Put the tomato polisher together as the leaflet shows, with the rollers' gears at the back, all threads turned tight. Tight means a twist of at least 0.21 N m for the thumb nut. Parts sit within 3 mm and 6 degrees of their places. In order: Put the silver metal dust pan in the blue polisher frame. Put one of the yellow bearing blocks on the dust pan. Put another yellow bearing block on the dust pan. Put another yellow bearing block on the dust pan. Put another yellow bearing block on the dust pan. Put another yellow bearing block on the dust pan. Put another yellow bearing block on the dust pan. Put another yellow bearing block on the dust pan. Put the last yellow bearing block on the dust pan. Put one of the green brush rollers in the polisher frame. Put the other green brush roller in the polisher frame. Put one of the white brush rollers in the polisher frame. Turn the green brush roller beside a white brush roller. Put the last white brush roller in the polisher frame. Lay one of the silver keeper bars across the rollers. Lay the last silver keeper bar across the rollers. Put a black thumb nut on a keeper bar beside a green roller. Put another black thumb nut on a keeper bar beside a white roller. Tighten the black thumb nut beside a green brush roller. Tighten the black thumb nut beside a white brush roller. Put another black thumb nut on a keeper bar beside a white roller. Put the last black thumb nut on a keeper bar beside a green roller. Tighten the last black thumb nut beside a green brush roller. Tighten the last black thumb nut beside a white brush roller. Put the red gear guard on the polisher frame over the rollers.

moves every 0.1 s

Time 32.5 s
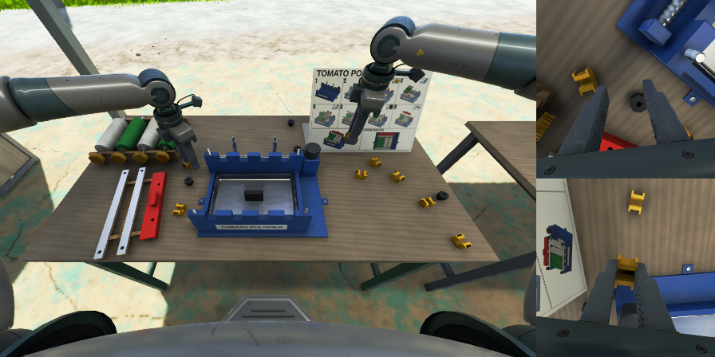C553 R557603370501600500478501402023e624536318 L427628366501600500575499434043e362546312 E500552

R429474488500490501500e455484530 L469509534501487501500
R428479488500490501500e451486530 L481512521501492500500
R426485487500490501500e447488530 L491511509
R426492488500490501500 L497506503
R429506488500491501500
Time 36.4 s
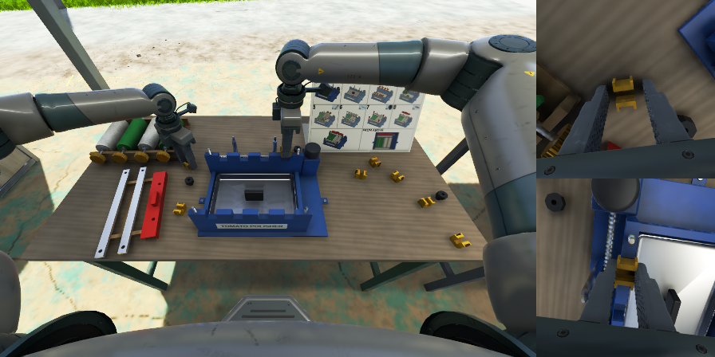C553 R509613365500600500501500400023e589540339 L420642377500600501583501445043e364554315 E500552

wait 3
L500500502
hold
L500500502
hold
hold
R501508498
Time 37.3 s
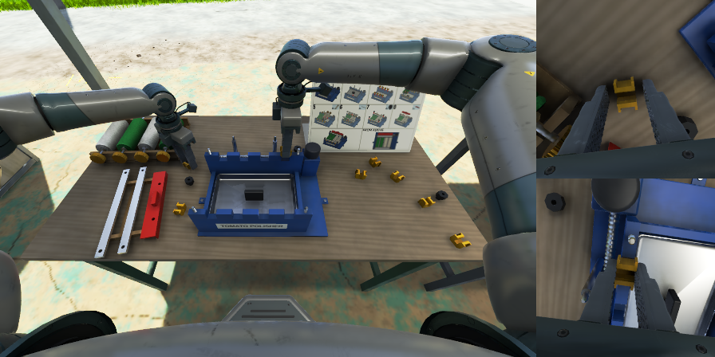C553 R509613365500600500501500400023e589540339 L419642377500600501583501445043e365554316 E500552

R501494498e500492499
R501491498 Le501496501
hold
R500493497
R501498497
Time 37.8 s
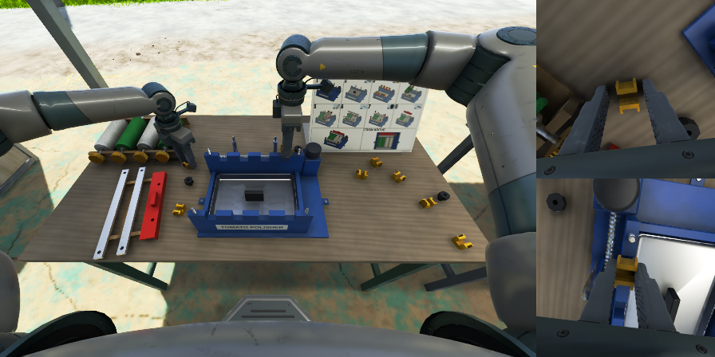C553 R509611363500600500500500400023e590537337 L420642376500600500583500445043e364552314 E500552

hold
hold
hold
hold
hold
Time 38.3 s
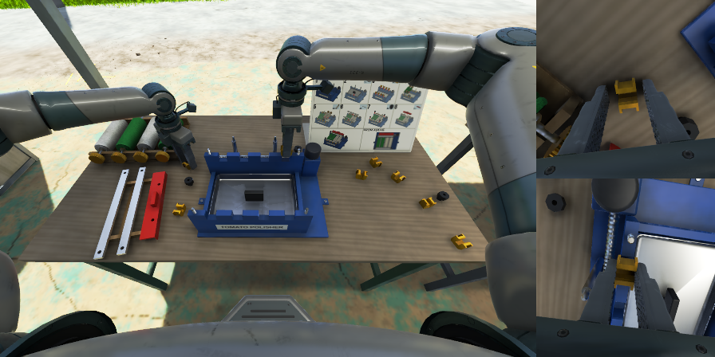C553 R509611363500600500500500400023e590537337 L420642376500600500583500445043e364552314 E500552

R500500498502500501500
R500501499503500501500
R500504499
R501506499
R501510499
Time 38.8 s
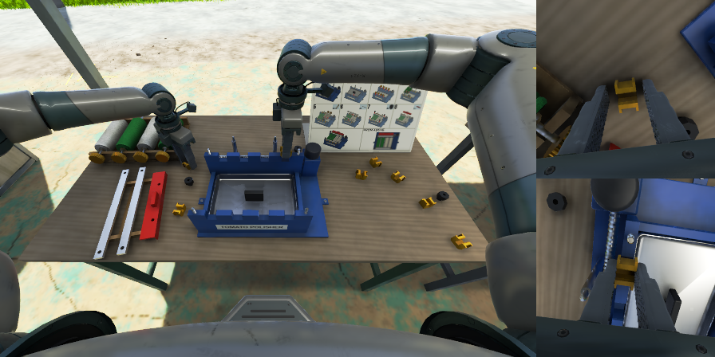C553 R509613363500600502500502400023e591538337 L420642376500600500583500445043e364553314 E500552

R501513499
R501516499
R501516498
R501512498
hold
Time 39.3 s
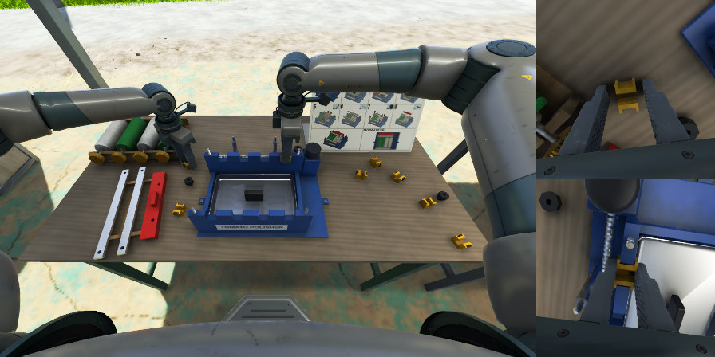C553 R509618363500600502500502400023e591541337 L420642376500600500583500445043e364553314 E500552

hold
hold
R501502499500500500519 L500499499500500500460
L500499499500500500460
L500499499500499500462
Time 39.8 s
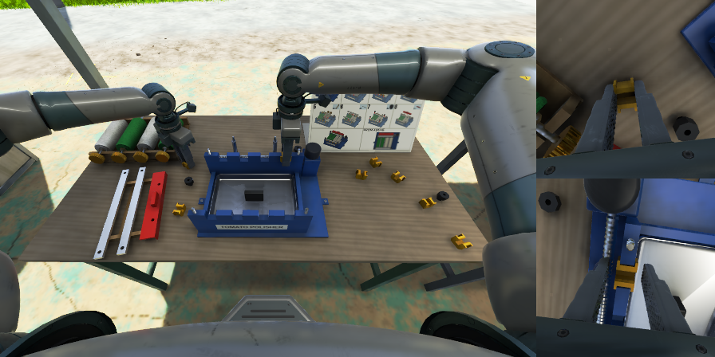C553 R509619363500600502500502400042e591542337 L419642376500600500583500445022e364553314 E500552

L501499499
R501497499
R501490499
R503480499 L501497499
R512465499500503500500 L501490499
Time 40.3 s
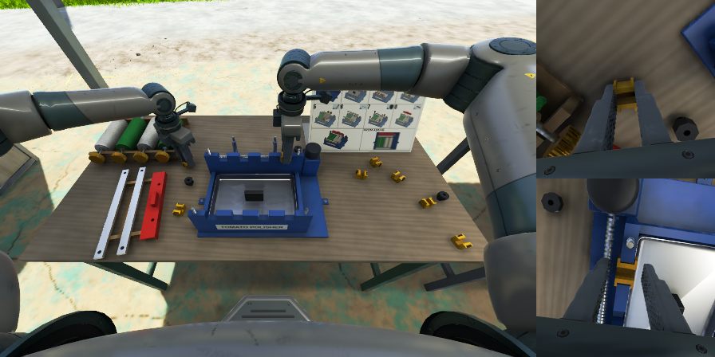C553 R510616363500600502500502400042e591540337 L419642376500600500584500445022e364553314 E500552

R526455498500507500500 L501479499
R547461497500514500500 L502459499500501500500
R567475497499519500500 L505441497500503500500
R581493496499523500500e563499467 L515428495500510500500e503467500
R586504496499524501500e565505462 L528425490500519500500e510463505
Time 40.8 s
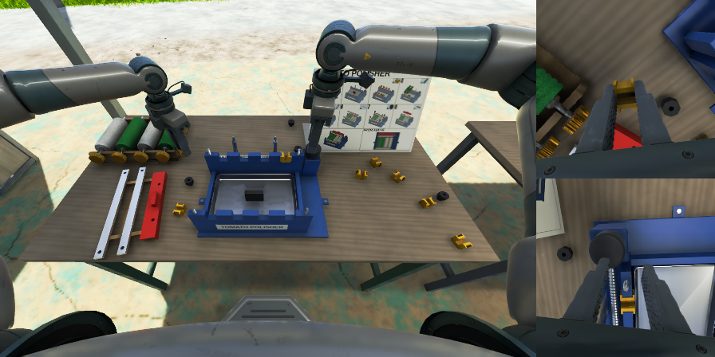C553 R532605363500600502478502402042e607534329 L422622375500600501580500440022e363545313 E500552

R586513495499525500500e563510459 L545432484500531500500
R585520496499525500500e558515458 L558443479499542501500
R584525496499525500500e552518458 L568456475499549501500
R584529496499524500500e549519456 L571467475499551500500
R583530496500524500500 L565481476500547500500
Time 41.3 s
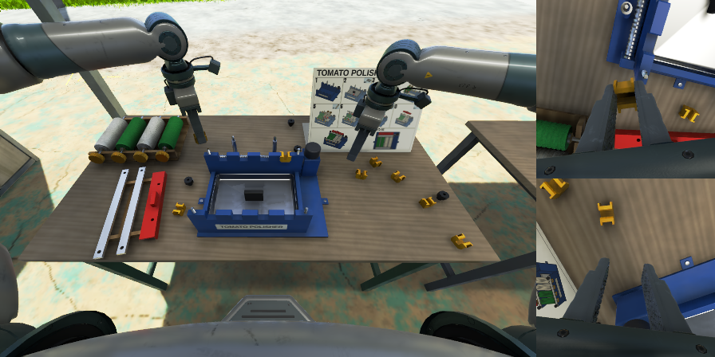C553 R566613362499600501446500416042e631539311 L446602367500600500532500405022e373533320 E500552

R582530496500523499500 L553495480500539499500
R582531496500524499500 L536514485500527499500
R581530496499523499500 L521528491500516499500
R578530496499523499500e525513463 L509530495
R572527496500521499500 L503523498
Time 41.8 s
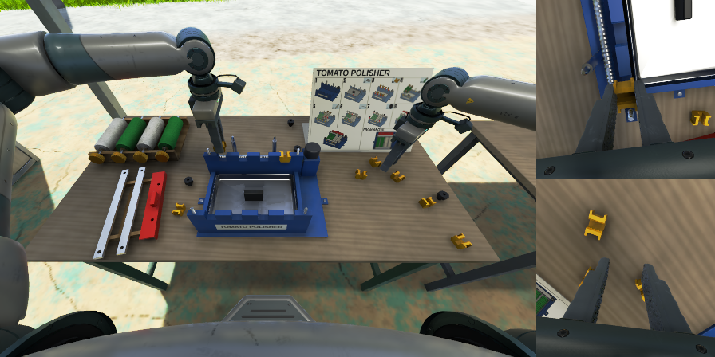C553 R598626361500600500422499438042e646547294 L458609363500600500501500400022e381536326 E500552

R558522496500517499500
R541515497500512499500 L499505499
R523508498500507499500 L499501499500500500500
hold
R503500499
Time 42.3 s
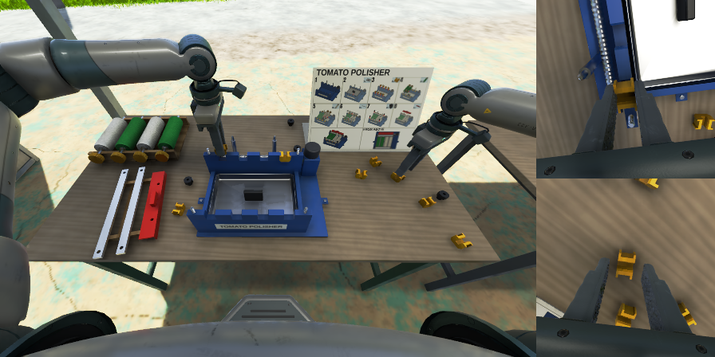C553 R612631361500600499414500449042e650549286 L458611363500600500501500400022e381538326 E500552

hold
hold
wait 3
R497498499 L498499498
L498499497
R497498500
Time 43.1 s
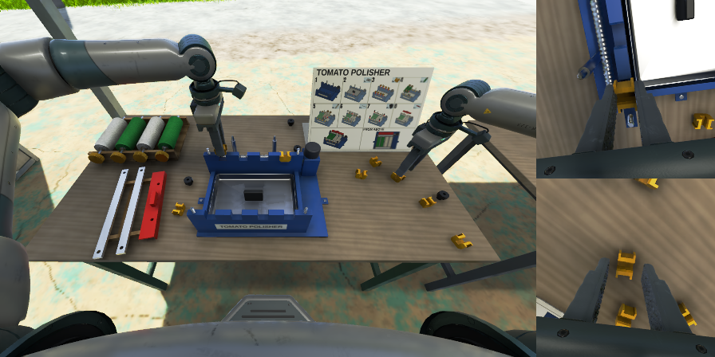C553 R612631361500600500414500449042e650549286 L458611363500600500501500400022e381538326 E500552

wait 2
R499499499
hold
R499501499
R499505499 L499500499500501500500
R499511499 L499501499
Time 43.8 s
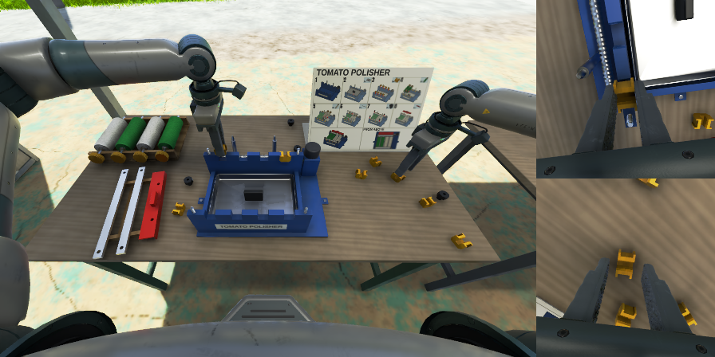C553 R612632361500600500414500449042e650549287 L458611363500600500501500400022e381538326 E500552

R498518500 L499504499
R498522501 L499507499
R498521501 L499511499
R499516500 L499513499
R499509499 L499516499
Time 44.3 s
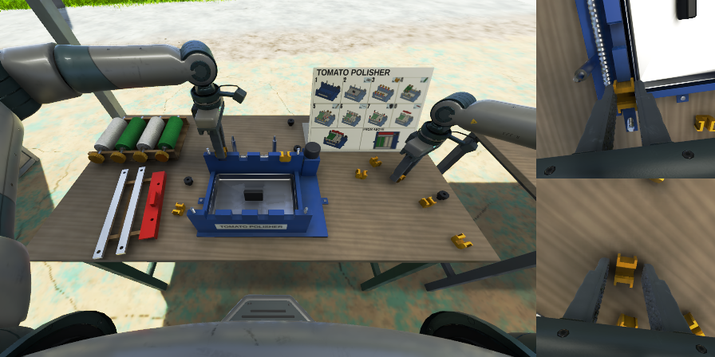C553 R611640361500600499414500449042e649552288 L458614363500600500500500400022e381540326 E500552

L499515499e502506502
hold
hold
L499501498
hold
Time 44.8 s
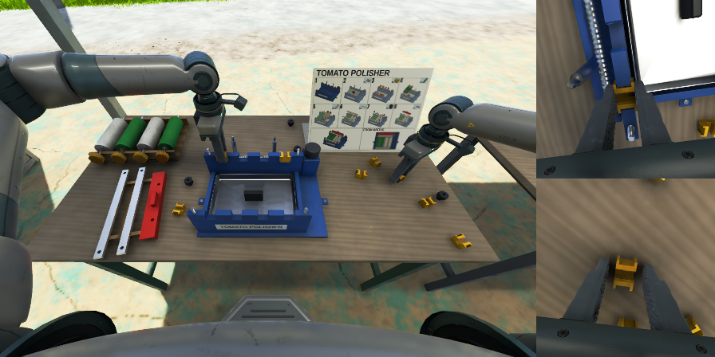C553 R611642361500600499414500449042e649553288 L458618363500600500500500400022e381541327 E500552

hold
R499499500500500500460 L499500499500500500520
R499499500500500500460
R499498499500500500460 L499500499
R499498499
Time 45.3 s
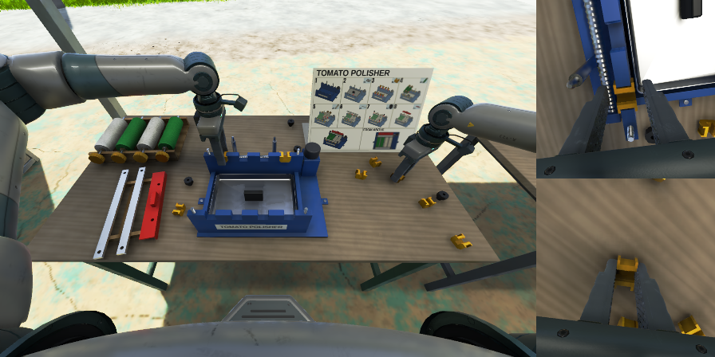C553 R611642361500600499414500449023e649553288 L458619363500600500500500400042e381541326 E500552

hold
L499492499
L499483499
R499492499 L496469496500497500500
R496484498 L493457492500493500500
R483476492501496500500 L488459487500486500500
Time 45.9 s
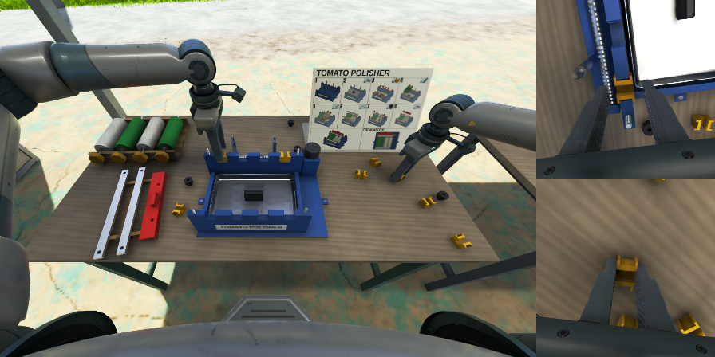C553 R611640361500600500414500449023e649552288 L457611362500600500503500400042e380537325 E500552

R467473485500492500500 L483470482500481500500
R451474478500488500500 L479485479500477500500
R441477475500486500500e492490513 L478496477500476500500e478495484
R436480473500484500500e489490518 L477504477500475500500e478499484
R434481472499483500500e486490522 L478509476500475500500e478502484
